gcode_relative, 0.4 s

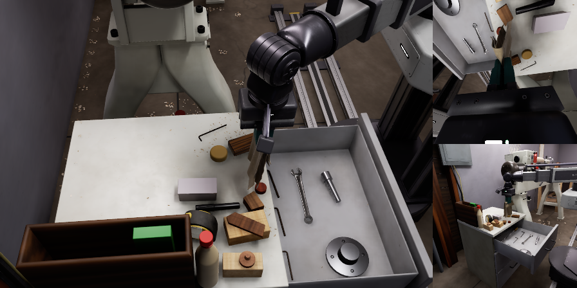R 495 314 796, 1 0 -100, 100 0 1, 4. Base. Camera 620 808 1383, -5 -63 -77, -100 7 0

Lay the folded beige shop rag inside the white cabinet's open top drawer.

G91 G1 X-75.5 Y13.9 Z0.0 A-0.1 B-0.3 C0.4 S0.0
